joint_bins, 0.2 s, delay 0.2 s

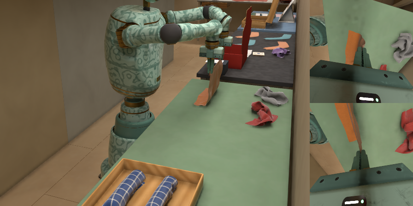R joints 113 33 -99 104 -112 103 -53, 478 -130 999, 0 1 -100, 100 0 0, 2. L joints 111 35 -98 104 133 -106 10, 481 145 998, -1 0 -100, 100 -2 -1, 2. Torso joints 288. Base. Camera 803 -1813 1512, -32 87 -38, 94 35 0

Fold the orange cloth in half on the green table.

122 123 125 115 126 122 122 9 119 123 129 115 120 131 119 4 128 128 128 128
